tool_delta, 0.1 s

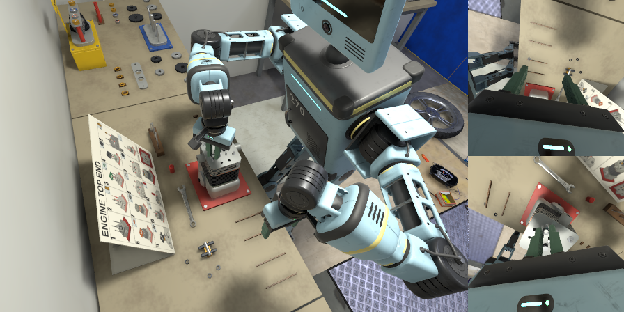R -6 692 509, 1 100 0, -93 1 37, 14. L 167 643 260, 0 100 0, -91 0 -41, 70. Base. Camera 920, 7 81 59, 100 -8 0

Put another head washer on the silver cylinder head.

R500500503500500500486 L500500500
